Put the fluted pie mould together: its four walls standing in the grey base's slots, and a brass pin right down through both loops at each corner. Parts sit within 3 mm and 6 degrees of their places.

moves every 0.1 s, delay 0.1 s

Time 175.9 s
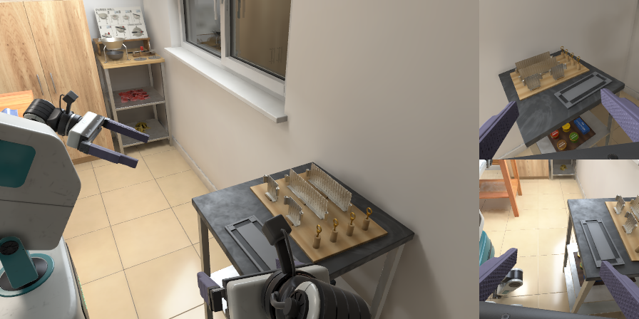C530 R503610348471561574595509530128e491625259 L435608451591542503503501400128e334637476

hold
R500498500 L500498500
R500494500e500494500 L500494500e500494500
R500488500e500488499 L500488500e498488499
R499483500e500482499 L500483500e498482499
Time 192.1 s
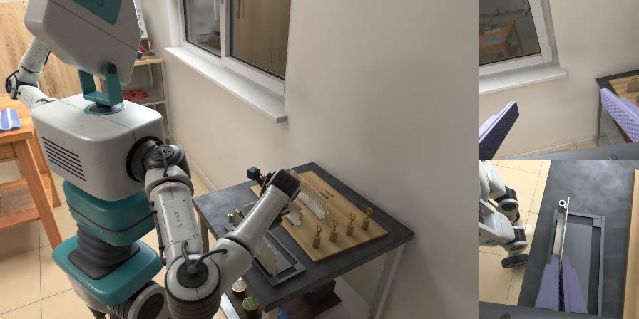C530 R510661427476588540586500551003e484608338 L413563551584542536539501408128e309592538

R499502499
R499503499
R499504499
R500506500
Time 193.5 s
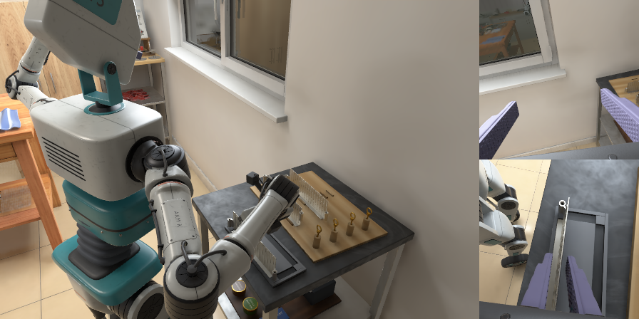C530 R510665427476588540586500551022e483608338 L413563551584542536539501408128e309592538

R500498500
R500486500e501504501
R501473501
R504465505
R509465512
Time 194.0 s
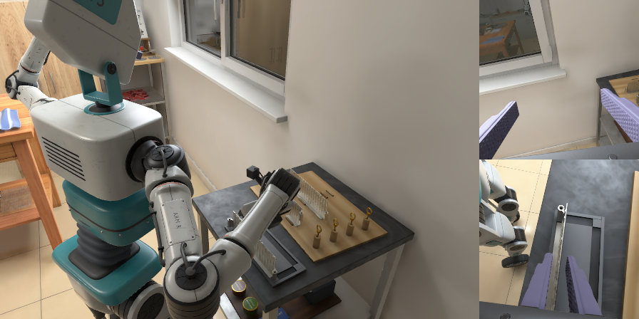C530 R510658427477589540586500551022e484609338 L413563551584542536539501408128e309592538

R520478525499501500500
R530492537499502500503e551490524
R535499542499502500500
R535501543500502500500
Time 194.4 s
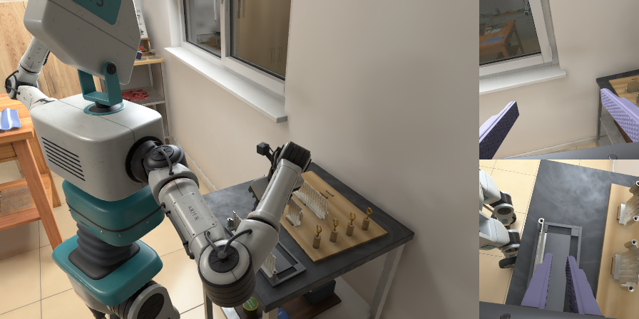C530 R518648437477589539587500550022e500605345 L413563551584542536539501408128e309592538

R535501543500502499500
R535501543500503499504
R536501543500503499500
R536502542499503498500
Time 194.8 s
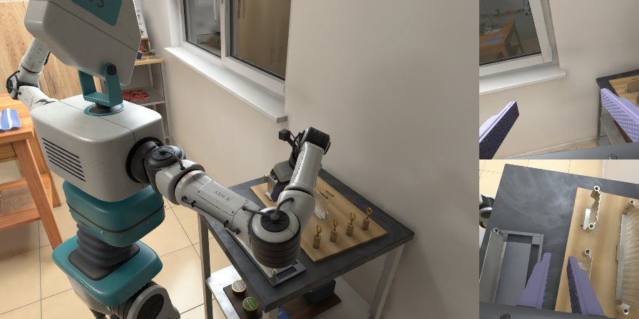C530 R534649456478589539588501547026e520599361 L413563551584542536539501408128e309592538

R536501542
R535501542500502498500e521491544
R532501539500502498503
R528501533500502499500
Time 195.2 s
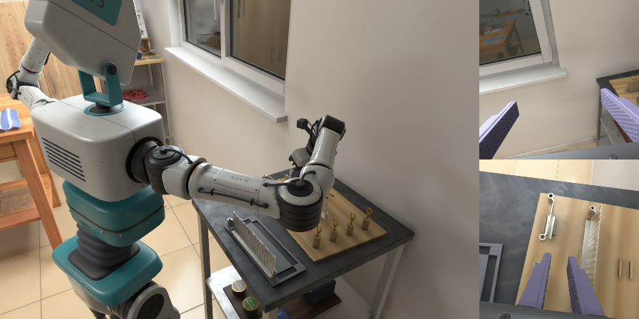C530 R549649475480590538590501545026e532596381 L413563552584542536539501408128e309592538

R521502523500502499500
R514501515
R507500507
hold
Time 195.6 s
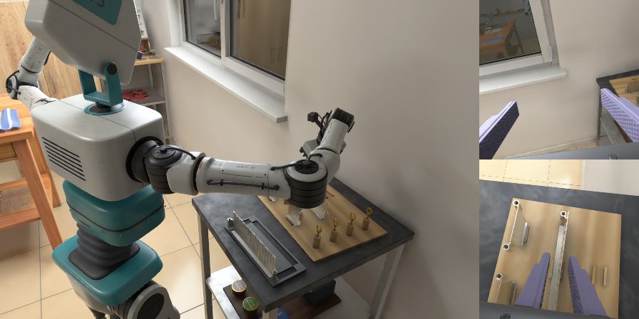C530 R558649486481590538590501543029e536594393 L413563552584542536539501408128e309592538

hold
hold
R500511500500500500497
R500522500500500500492
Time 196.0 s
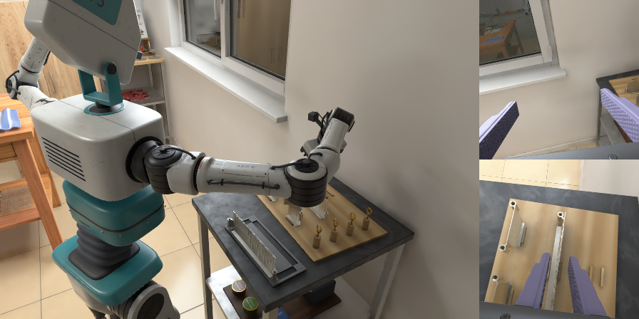C530 R559649486482590539591500542029e536594394 L413563551584542536539501408128e309592538

R501526499
R501525499500501500493
R500520499
R500513500
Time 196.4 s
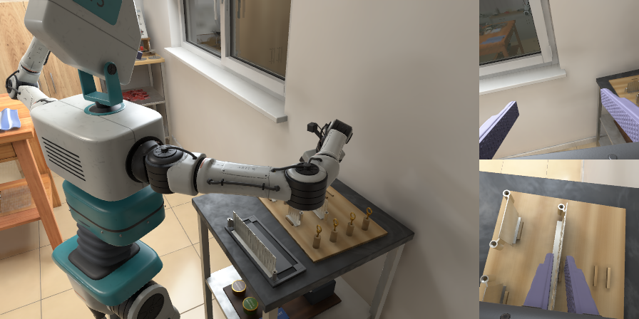C530 R559660486482590539591500542018e536597393 L413563551584542536539501408128e309592538

R500506500
hold
R500500500
R500500500500500500482
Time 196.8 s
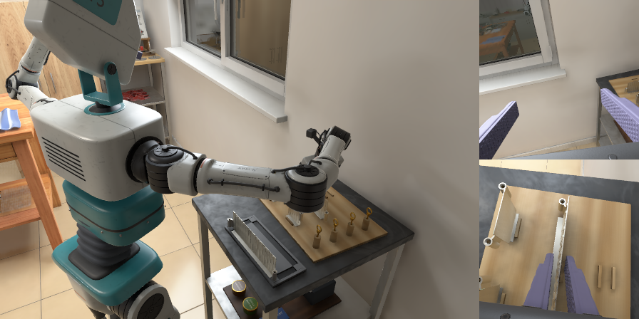C530 R559663486482590539591500542018e536598393 L413563551584542536539501408128e309592538

hold
hold
hold
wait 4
R500490500
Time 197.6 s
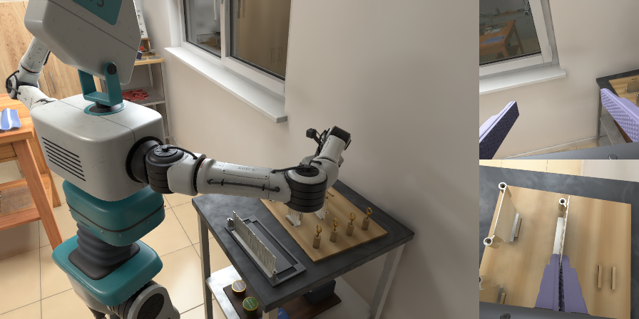C530 R559663486482590539591500542003e536598393 L413563551584542536539501408128e309592538

R500479500
R500467500
R500462500e500489502
R500464501e500487503
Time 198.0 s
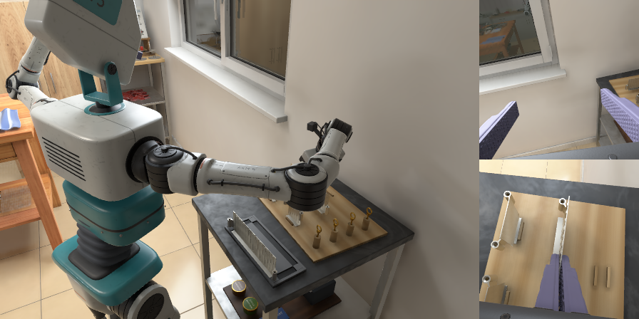C530 R559655486482591539591500542003e536596393 L413563552584542536539501408128e309592538

R500472500
R500481500
R500487501
R500493500
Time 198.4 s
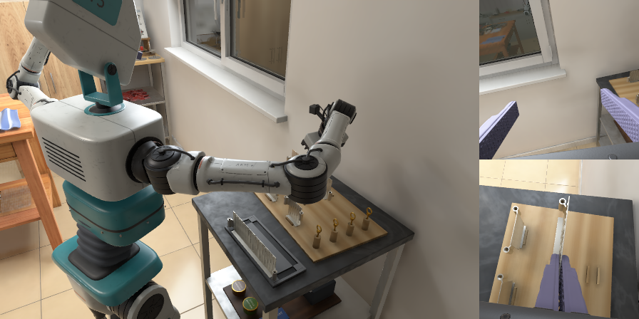C530 R559643486482591539591500542003e536592394 L413563552584542536539501408128e309592538

hold
hold
B500500499
B496500490
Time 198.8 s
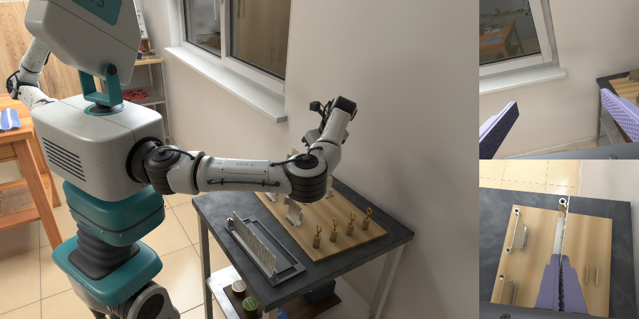C530 R559641486482590539591500542003e536592394 L413563551584542536539501408128e309592538

B489500474
L500499498 B481501456
R500498497 L500499497 B476501444
B474501439
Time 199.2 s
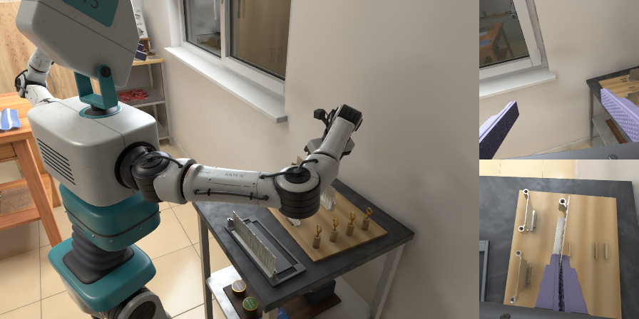C530 R560641466486591540594500533003e530592381 L420563546587542527529501404128e314592542

R499499499 L500500500 B475501442
B479501450
B485501464
R500500502499500500500 B493501482
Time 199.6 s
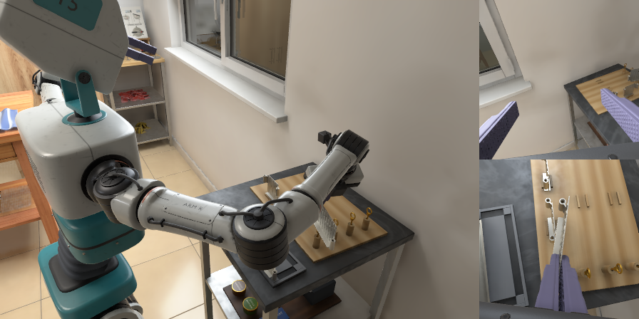C530 R555641432493590542599500516003e511592351 L431563533590542512513501401128e327592548

R501500503 L500501502
L499501502
R500499501
L499499499
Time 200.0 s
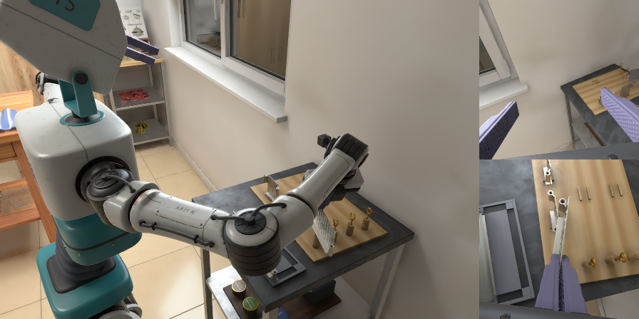C530 R555641430494591541599500515003e507592348 L432563533590542511512501401128e329592549

hold
hold
hold
hold
R498499501500507500500
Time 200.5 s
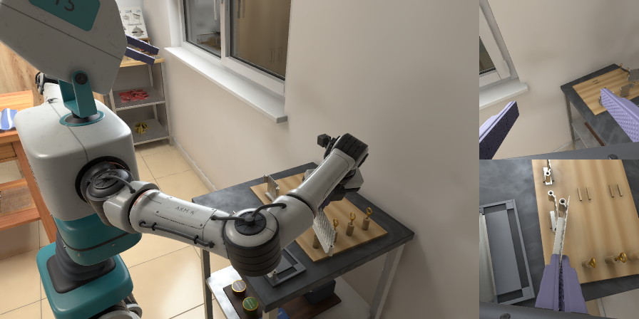C530 R555641429494591542599500515003e507592348 L432563533590542511512501401128e329592549

R496499502500516500500
R494499502500523500500
R493499502500528500500
R492499502500531500500
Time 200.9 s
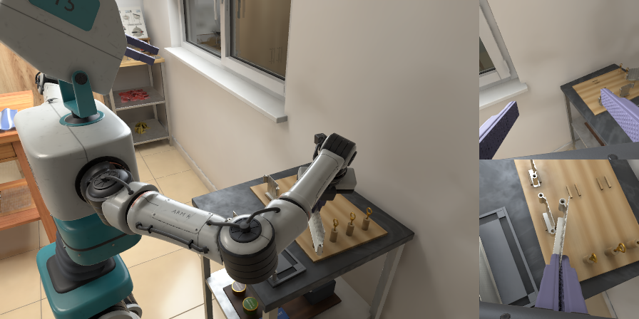C530 R553641430503591542600500493003e505592344 L432563533590542511511501401128e329592549

R492499502501531501500
R492499501501531501500
R492499501500532501500
R491499501500532501500
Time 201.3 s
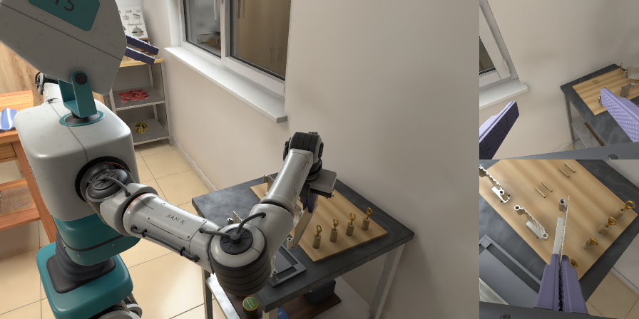C530 R549641431524591535582500443003e503593340 L432563533590542511511501401128e329592549

R491500501500531500500
R491500500500531500500e508491514
R490500500500532501500e510489518
R490499500500532501500e512490524
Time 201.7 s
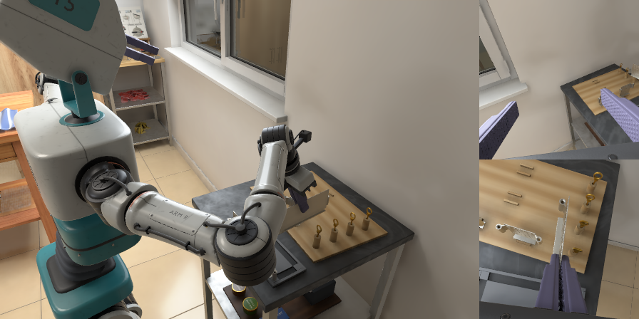C530 R546641431537590522551500414003e505591344 L432563533590542511512501401128e329592549

R489499499500532500500e512491526
R489499499500532500500e512491529
R489499499500532500500e511491530
R489500499500531500500e509491529
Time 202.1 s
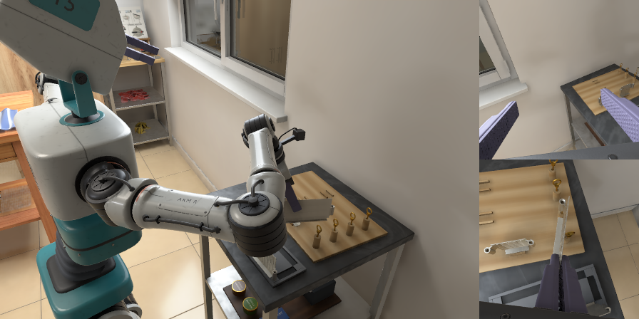C530 R541641431543590502504500400003e510587355 L432563533590542511512501401128e329592549

R488500499500531500500
R487499500500532500500
R486499500500532500500e503484529
R486500500500531500500e499475527
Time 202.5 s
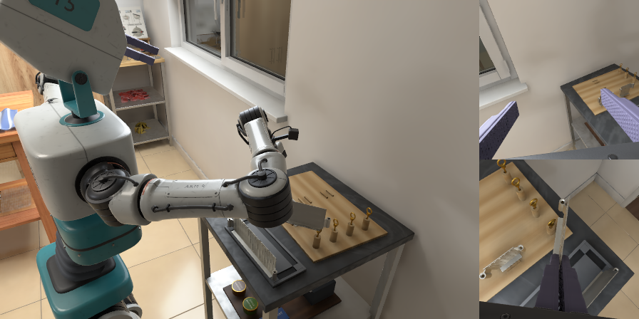C530 R536641430538591482457500410003e514583368 L432563533590542511512501401128e329592549

R486502500500531500500e497476524
R488515500500528500500e499489521
R490528501500522500500
R494536500500513500500
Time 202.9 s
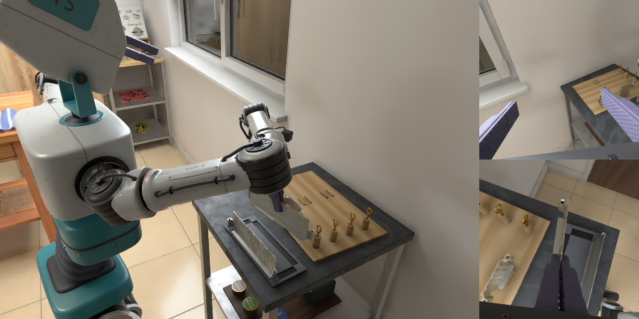C530 R530644431526590466421500439003e513575379 L432563533590542511512501401128e329592549

R497537500
R499528500501501500500
R500517500
R500507500
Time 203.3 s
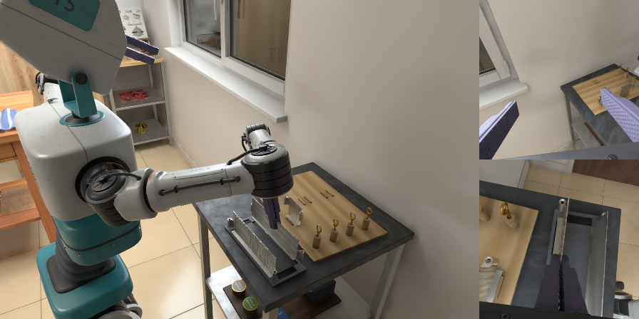C530 R529659431522590463414500449003e515581382 L432563533590542511511501401128e329592549

hold
hold
hold
hold
R501501501
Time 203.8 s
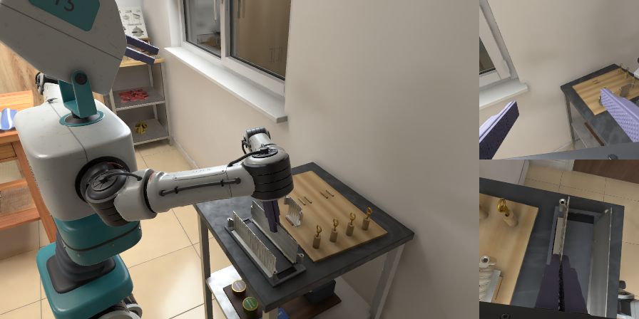C530 R529661431522591464414500449003e516582382 L432563533590542511511501401128e329592549

R501502501
R500503500
R500505500
R500506500
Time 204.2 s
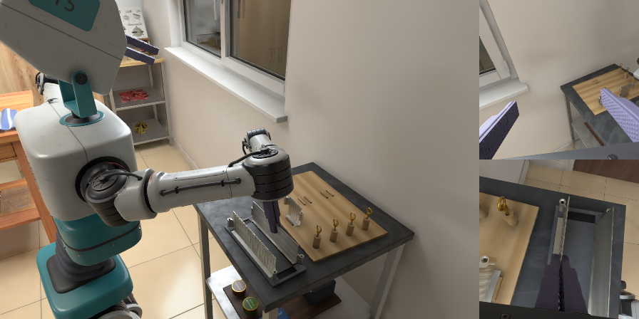C530 R529663431522591464414500449003e516583382 L432563533590542511512501401128e329592549

R500506500
R500504500
hold
hold
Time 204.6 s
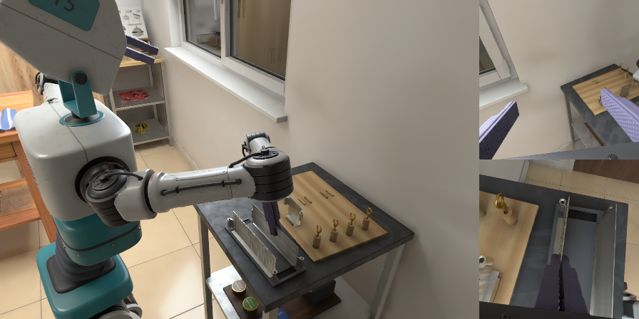C530 R529665431522590463414500449003e516584383 L432563533590542511511501401128e329592549

R500501500500500500519
hold
hold
hold
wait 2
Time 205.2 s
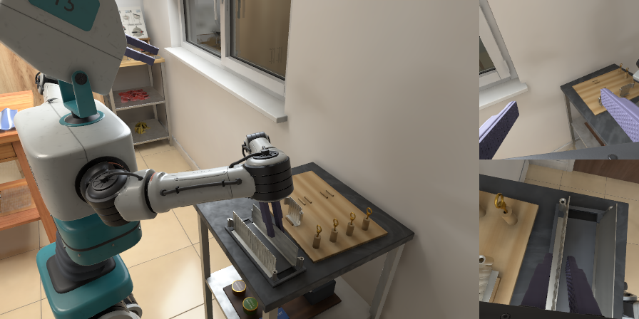C530 R529665431522590463414500449022e516584383 L432563533590542511512501401128e329592549

R500498500
R500488500
R500477501
R501468503
R504465506500501500503
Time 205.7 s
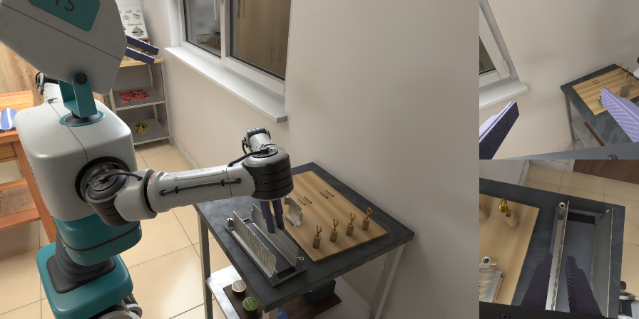C530 R529660431522590463414500449022e516582382 L432563533590542511511501401128e329592549

R512475519501502501500
R520489532501504501504e498494532
R525498539501504500500
R525501539501504500500
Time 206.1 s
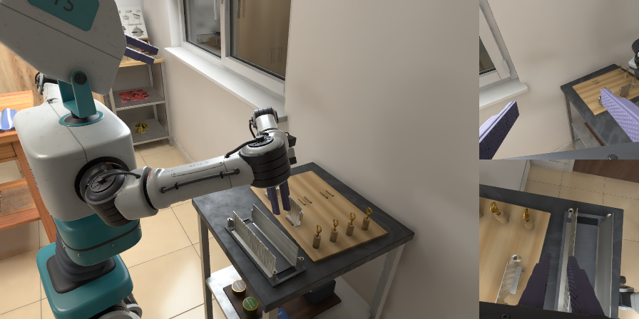C530 R534649439520591464412500452026e514578389 L432563533590542511512501401128e329592549

R522502535501504500500
R519502529502503500500
R514501521
R509501513501501499503
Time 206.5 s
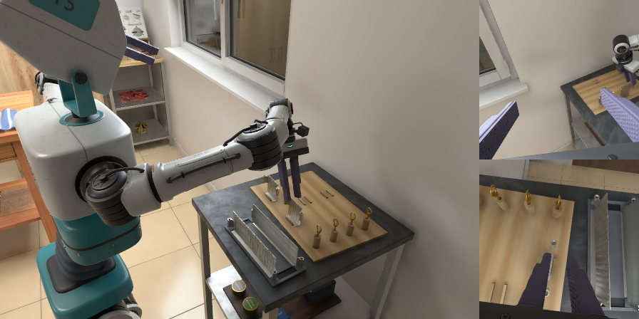C530 R545649455516592464409499458026e512581409 L432563533590542511512501401128e329592549

R504501506
hold
hold
hold
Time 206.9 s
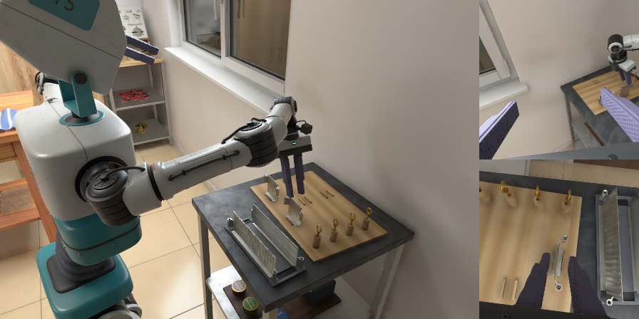C530 R546650458516592464409500458029e511581411 L432563533590542511511501401128e329592549

hold
hold
R501509500500500500497
R501519499500500500492
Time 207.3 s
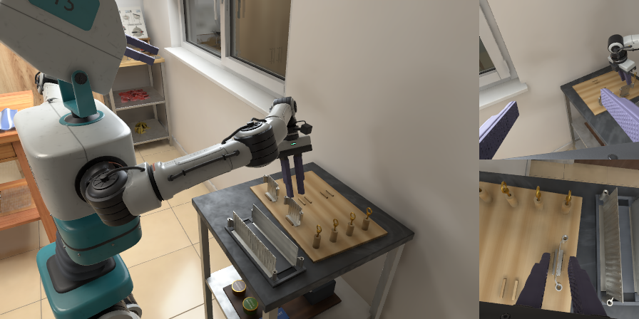C530 R546650458516592465409500458029e511581410 L432563533590542511511501401128e329592549

R501524499
R500523499500500500489
R500518500
R500511500
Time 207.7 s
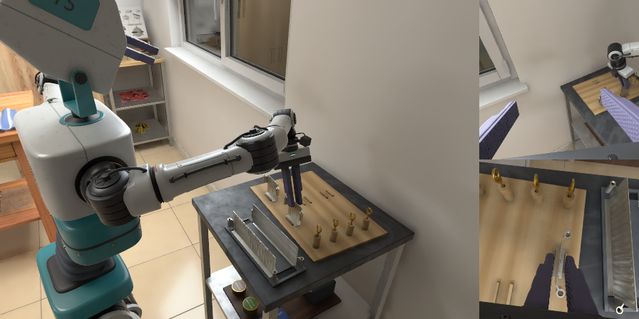C530 R546660457516592464409500458018e512586411 L432563533590542511512501401128e329592549

R500506501
hold
hold
R500499500500500500482
hold
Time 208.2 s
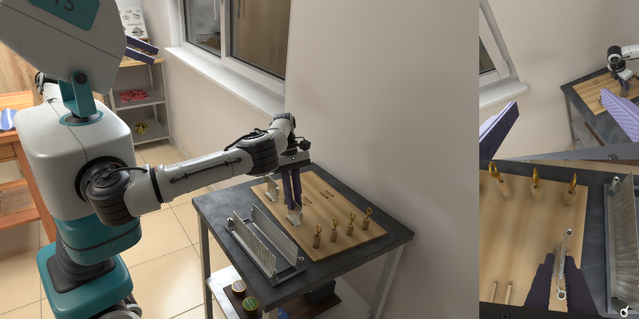C530 R546662457516592464409500458018e512587411 L432563533590542511511501401128e329592549

hold
hold
hold
hold
R500486500
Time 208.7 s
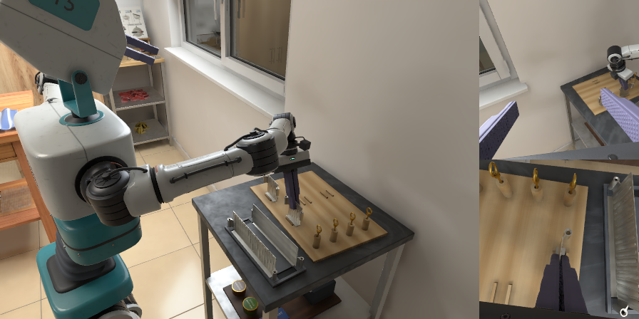C530 R546662457516592464409500458003e512587411 L432563533590542511511501401128e329592549

R500471499500499500500
R499457495500496500500
R499452488500492500500
R498464476500482500500
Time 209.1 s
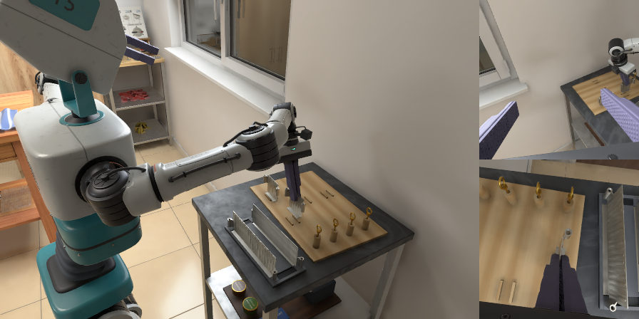C530 R546651457518592465410500455003e512582409 L432563533590542511511501401128e329592549

R497481465500473500500
R497493459499470500500
R496499459499470501500e500499438
R496501460499469501500e495503437
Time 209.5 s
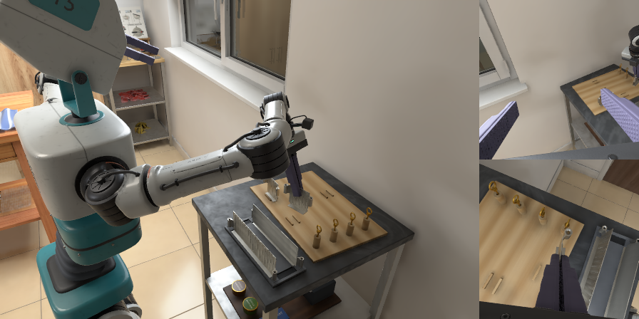C530 R545640443530592474432501426003e514575386 L432563533590542511511501401128e329592549

R496501461499469501500e490508435
R495501461499470501500
R494501461500469501500
R494501461500469501500
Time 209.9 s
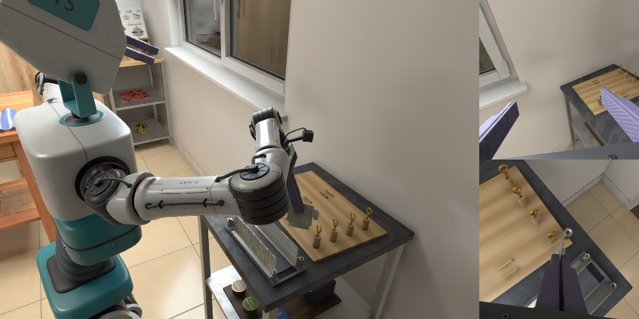C530 R543641423539592492480500402003e507582350 L432563533590542511511501401128e329592549

R494501461499469500500
R494501461499469500500
R494503462499470500500
R494514467500474500500
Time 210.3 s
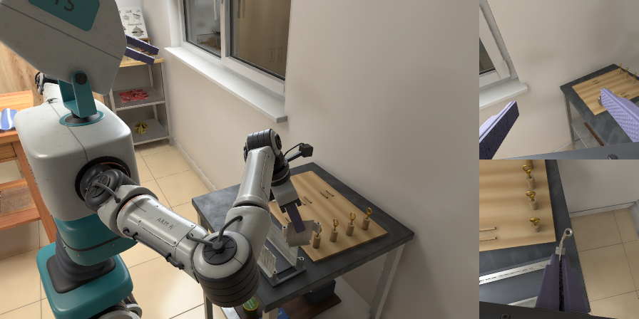C530 R541641408539592509521500402003e495593331 L432563533590542511511501401128e329592549

R495526474500479500500
R497534485499488500500e477521487
R499535494
R500527500499499500500
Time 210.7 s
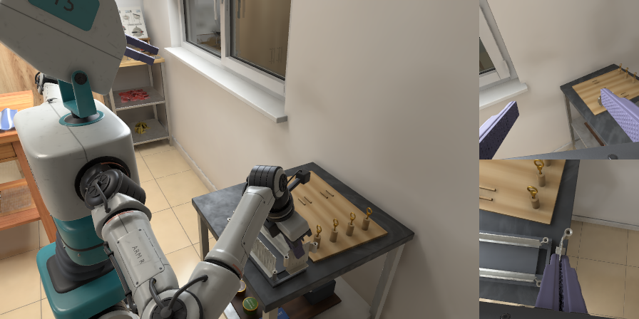C530 R539651396534592520550500413003e480606319 L432563533590542511511501401128e329592549

R499518500
R500508500
hold
hold
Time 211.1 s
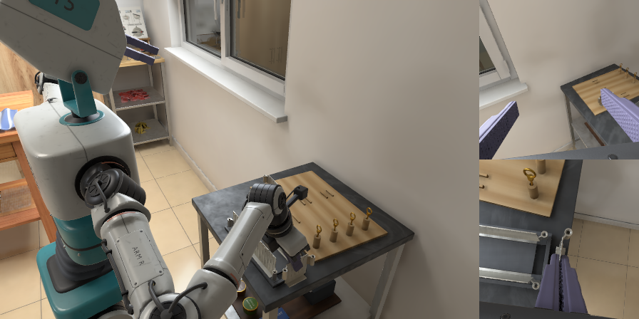C530 R539660396534592519551499414003e479607319 L432563533590542511511501401128e329592549

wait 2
R496500506
R493500512
R491501515
R491502515
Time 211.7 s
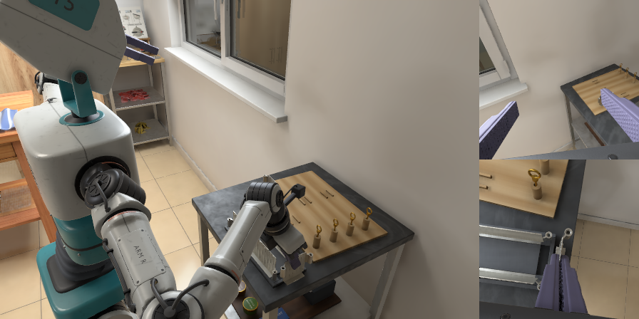C530 R537660399534592519551499414003e480606319 L432563533590542511512501401128e329592549

R493501512
R495501508
R497503504
R499505502501500500500
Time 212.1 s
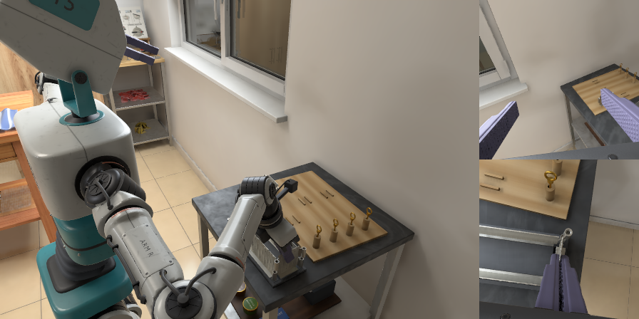C530 R534661404534592519551499414003e484603321 L432563533590542511512501401128e329592549

R499506501
R500507500
hold
R500501500
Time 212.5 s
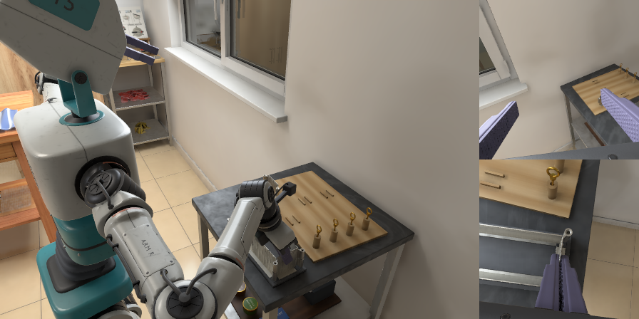C530 R534664405534592520551500414003e483603321 L432563533590542511511501401128e329592549

hold
hold
R500501500500500500520
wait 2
R500500500
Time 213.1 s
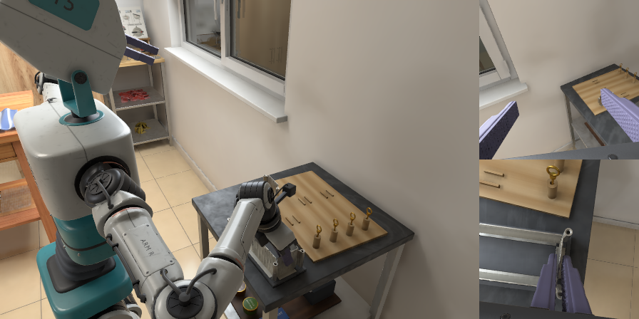C530 R534664405534592520551500414019e483603321 L432563533590542511511501401128e329592549

hold
hold
R500493500
R500480500
R500468504500498500500
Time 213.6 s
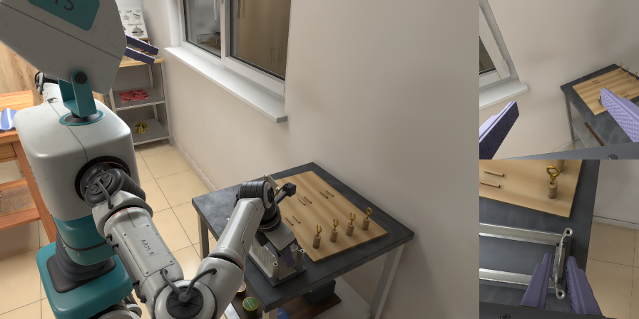C530 R534662405534592520551500414023e483603321 L432563533590542511512501401128e329592549

R500462511499494500500
R500470527499487500500
R500487547500478501500
R500498559500472501503
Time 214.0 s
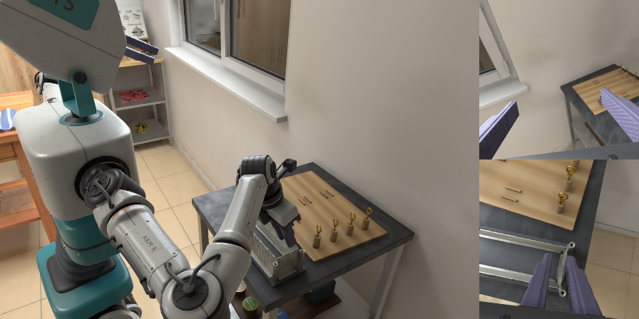C530 R533648411532592523559499420023e489599325 L432563533590542511512501401128e329592549

R499502562500469500500
R498502562501469500500e529474542
R498502562501469500500
R499501561501469499500
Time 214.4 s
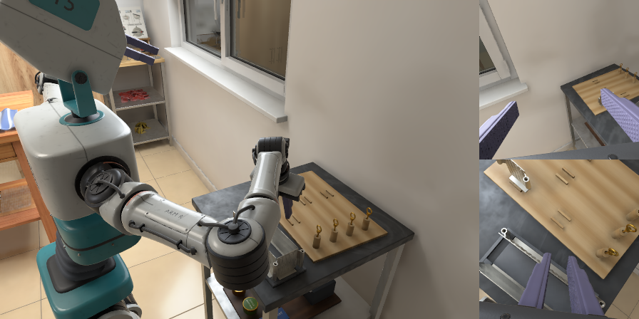C530 R533648437518592534589500453026e503587342 L432563533590542511512501401128e329592549

R498502561501469500500
R498502561501469500500
R499502560501469500503
R499502556501472500500
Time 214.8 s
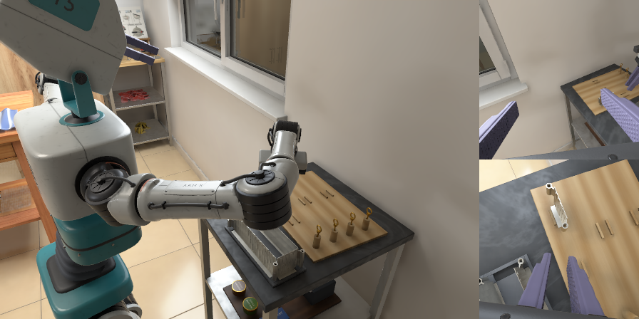C530 R532649468498593538600500505026e515582373 L432563533590542511512501401128e329592549

R499502549501475499500
R499502537501481499500
R500502524501488499500
R500501513501493499500
